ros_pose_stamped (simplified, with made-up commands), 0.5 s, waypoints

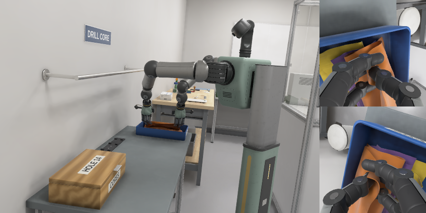R 523 -3 70, 32 -28 -91, -80 44 -41, 0, tips 0 -4 144, 23 -6 144, 0 11 150, -23 -5 144. L 683 142 68, 23 -34 -91, 37 -84 40, 0, tips 0 3 144, 23 6 143, 0 -13 150, -23 3 144. Base. Camera -808 1428 534, 72 -67 -17, -67 -74 7
right_pose: {position: {x: 0.5234, y: -0.0031, z: 0.0701}, orientation: {x: -0.487, y: 0.846, z: -0.205, w: 0.068}}
right_gripper: {position: 0.0000}
right_thumb: {thumb_x: 0.0000, thumb_y: -0.0043, thumb_z: 0.1440}
right_index: {index_x: 0.0230, index_y: -0.0061, index_z: 0.1436}
right_middle: {middle_x: 0.0000, middle_y: 0.0106, middle_z: 0.1499}
right_ring: {ring_x: -0.0230, ring_y: -0.0047, ring_z: 0.1439}
left_pose: {position: {x: 0.6829, y: 0.1425, z: 0.0683}, orientation: {x: 0.955, y: 0.212, z: 0.077, w: 0.193}}
left_gripper: {position: 0.0000}
left_thumb: {thumb_x: 0.0000, thumb_y: 0.0026, thumb_z: 0.1438}
left_index: {index_x: 0.0230, index_y: 0.0065, index_z: 0.1435}
left_middle: {middle_x: 0.0000, middle_y: -0.0127, middle_z: 0.1498}
left_ring: {ring_x: -0.0230, ring_y: 0.0025, ring_z: 0.1438}
base: {forward: 0.0000, left: 0.0000, turn_left: 0.000}

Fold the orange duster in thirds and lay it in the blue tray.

right_pose: {position: {x: 0.5203, y: 0.0009, z: 0.0694}, orientation: {x: -0.468, y: 0.851, z: -0.227, w: 0.072}}
right_thumb: {thumb_x: 0.0000, thumb_y: 0.0062, thumb_z: 0.1382}
right_index: {index_x: 0.0230, index_y: -0.0064, index_z: 0.1434}
right_middle: {middle_x: 0.0000, middle_y: -0.0048, middle_z: 0.1436}
right_ring: {ring_x: -0.0230, ring_y: -0.0053, ring_z: 0.1435}
left_pose: {position: {x: 0.6796, y: 0.1475, z: 0.0663}, orientation: {x: 0.946, y: 0.224, z: 0.085, w: 0.219}}
left_thumb: {thumb_x: 0.0000, thumb_y: -0.0084, thumb_z: 0.1379}
left_index: {index_x: 0.0230, index_y: 0.0063, index_z: 0.1430}
left_middle: {middle_x: 0.0000, middle_y: 0.0035, middle_z: 0.1428}
left_ring: {ring_x: -0.0230, ring_y: 0.0031, ring_z: 0.1430}
base: {forward: 0.0000, left: -0.0001, turn_left: 0.000}
